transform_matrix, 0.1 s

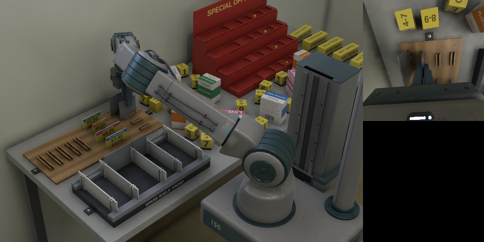R -7 -640 61, -1 0 -100, 1 100 0, 3. Base. Camera 965 611 1115, -57 -58 -58, -72 70 0
matrix: -1.000 0.011 -0.007 -0.007 0.011 1.000 -0.005 -0.640 0.007 -0.005 -1.000 0.061; gripper: 0.003
base: 0.000 0.000 0.000

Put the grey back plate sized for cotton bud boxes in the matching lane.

matrix: -1.000 0.011 -0.008 -0.007 0.011 1.000 -0.006 -0.640 0.008 -0.006 -1.000 0.075; gripper: 0.000
